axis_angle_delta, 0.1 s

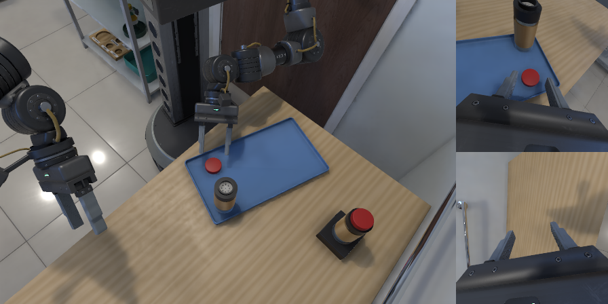R 536 -543 222, 73 -12 -68, -64 -46 -61, 73. L 453 -214 55, 62 -47 -63, -61 -79 0, 57. Base. Camera 795 -454 776, -38 32 -87, 57 82 5

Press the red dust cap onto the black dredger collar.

right position: 0.0 0.0 0.0
left position: 0.5 -0.4 -0.7
base: 0.0 0.0 0.0
